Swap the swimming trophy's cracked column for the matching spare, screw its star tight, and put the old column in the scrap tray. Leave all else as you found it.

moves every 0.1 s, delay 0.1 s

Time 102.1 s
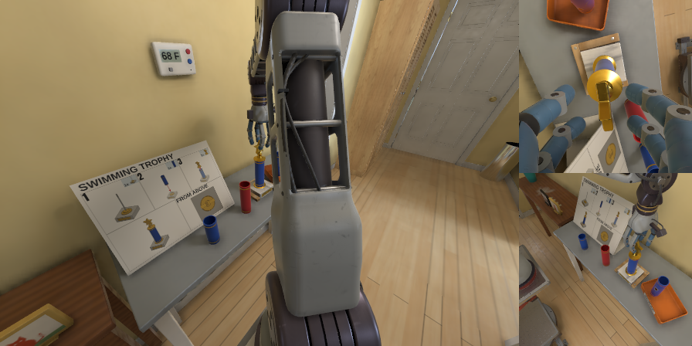C533 R499569420500600500558499418074t518450653i518540652m482542653r482458653e511485329

R500487501r500486496
R500477499t500498499
R500466495
R501459488
R504465472
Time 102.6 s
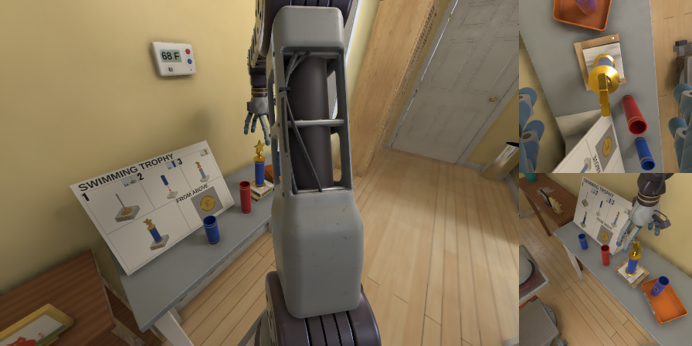C533 R499560420500600500559500420126t518426647i518573647m482574647r482427647e511483327

R506477458
R507487451
R506492454
R505495464
R503497475
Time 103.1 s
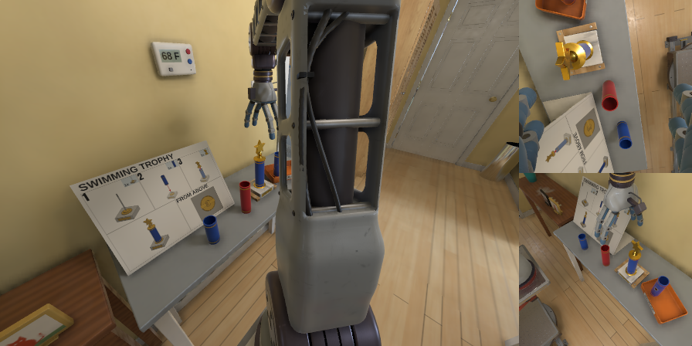C533 R502548400500600500559500420126t518426647i518574647m482574647r482426647e514474306

R502499488
R501499496
hold
hold
hold
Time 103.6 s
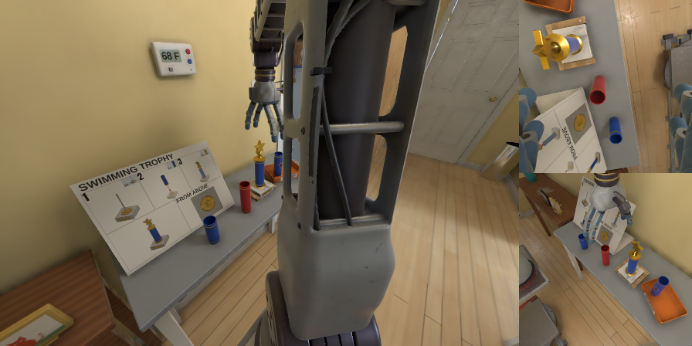C533 R503547393500600500559500420126t518426647i518574647m482574647r482426647e514472300

hold
hold
hold
hold
hold
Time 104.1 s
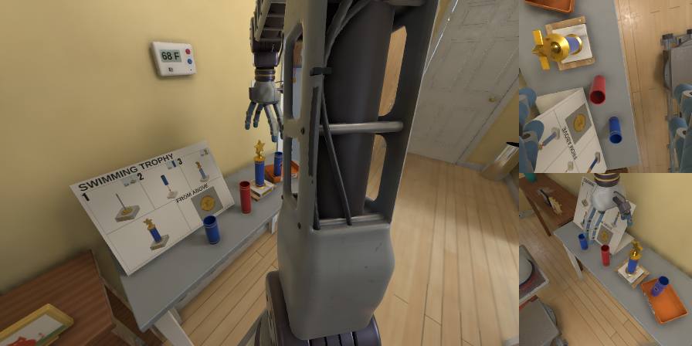C533 R503547393500600500559500420126t518426647i518574647m482574647r482426647e514472300

done
